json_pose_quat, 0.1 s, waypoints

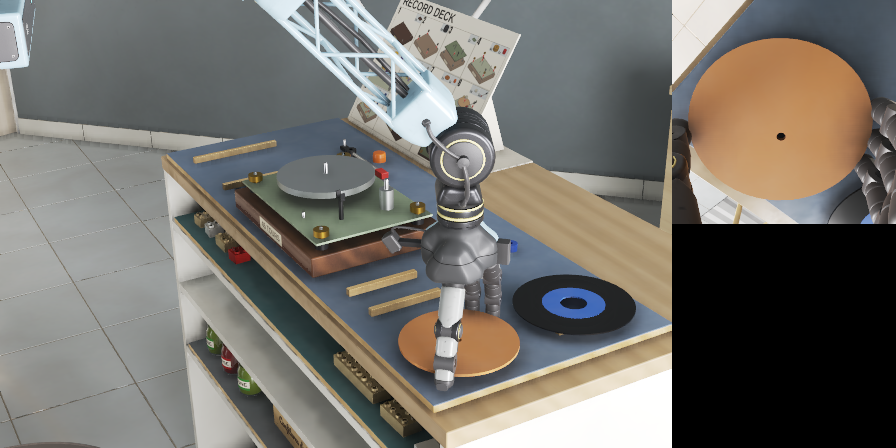R 704 -484 40, 2 3 -100, 51 86 3, 152, tips 0 -97 174, 30 84 179, 0 88 177, -30 83 178. Base. Camera 290 -1661 795, 19 89 -42, 97 -22 -4
{"arm": {"position": [0.704, -0.484, 0.040], "rotation": [0.005, 0.266, 0.964, 0.014], "gripper": 0.152, "thumb": [0.000, -0.097, 0.174], "index": [0.030, 0.084, 0.179], "middle": [0.000, 0.088, 0.177], "ring": [-0.030, 0.083, 0.178]}, "base": [0.000, 0.000, 0.000]}

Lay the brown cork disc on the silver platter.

{"arm": {"position": [0.701, -0.468, 0.097], "rotation": [0.005, 0.270, 0.963, 0.012], "gripper": 0.147, "thumb": [0.000, -0.092, 0.176], "index": [0.030, 0.083, 0.179], "middle": [0.000, 0.083, 0.179], "ring": [-0.030, 0.082, 0.179]}}
